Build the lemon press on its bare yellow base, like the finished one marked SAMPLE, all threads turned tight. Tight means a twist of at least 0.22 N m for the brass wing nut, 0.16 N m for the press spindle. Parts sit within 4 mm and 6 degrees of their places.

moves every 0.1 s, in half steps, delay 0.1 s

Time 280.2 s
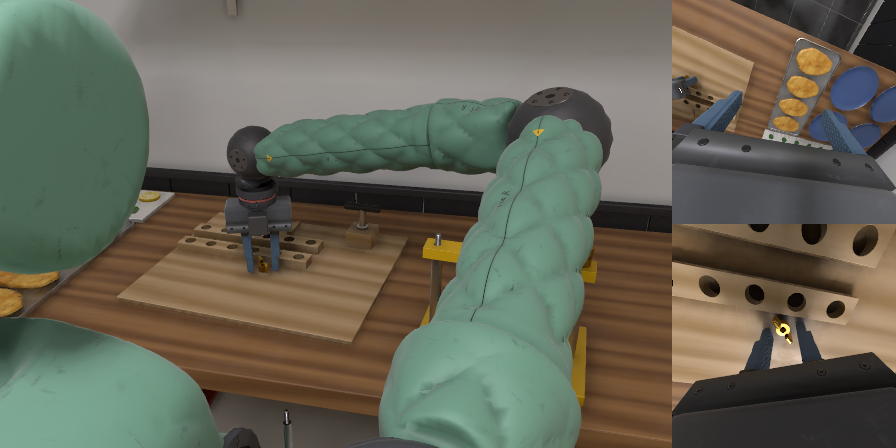C525 R461640504500600500600500507033e560557429 L373567486500600500401500514110e281549408

hold
hold
hold
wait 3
R502472498
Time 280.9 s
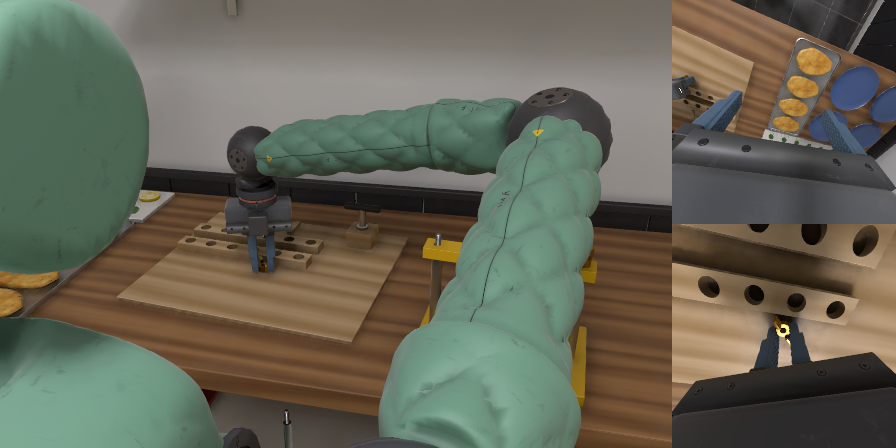C525 R461640504500600500600500507016e560557429 L373567486500600500401500514110e281549408

R504444496
R517416485
R533404470e523456477
R558410455500498500500
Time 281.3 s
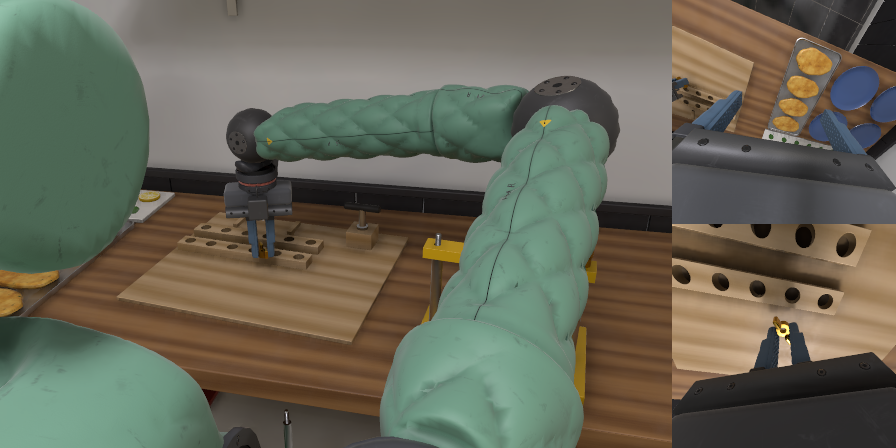C525 R463627502500600500600500507016e565548425 L373567486500600500401500514110e281549408

R575426439500496500500
R583444434498496500500
R585448434498496500500
R585450432
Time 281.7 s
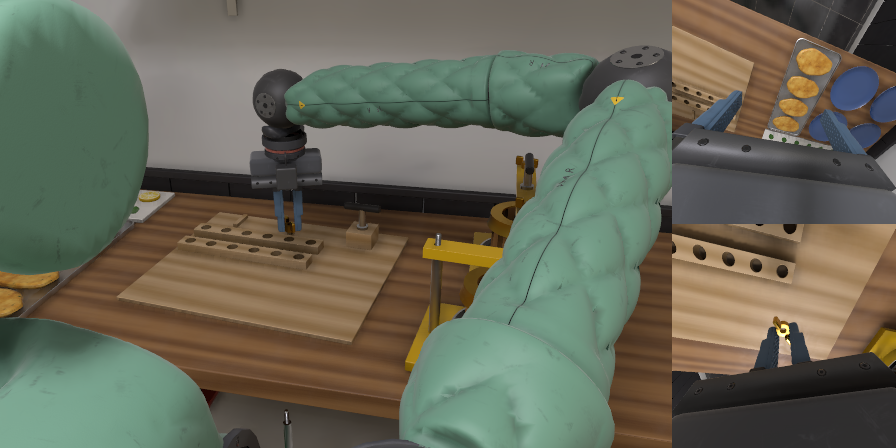C525 R477613491500600501600500509016e578543415 L373567486500600500401500514110e281549408

R587448430500496500500e571486433
R587448428e569488429
R585448430498496500500e565498431
R587450430498496500500e564500427
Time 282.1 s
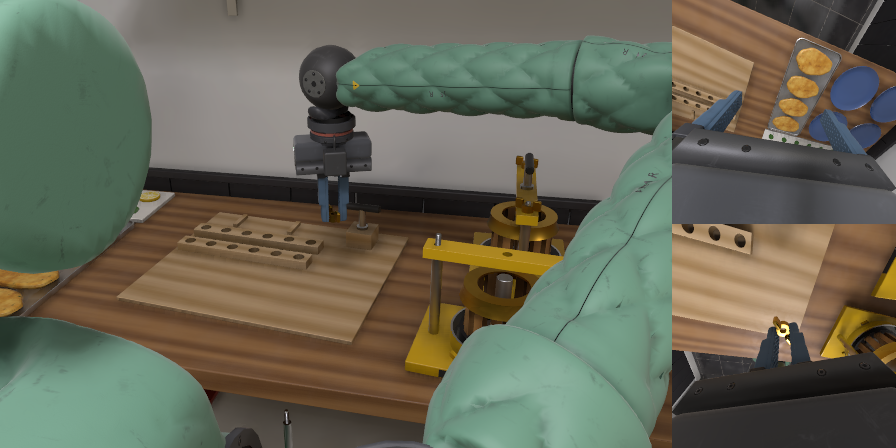C525 R498601475500600501599500512016e600539394 L373567486500600500401500514110e281550408

R589450430498496498500
R587450432498496498500
R585450434498496500500
R577454438500496500500e548510426
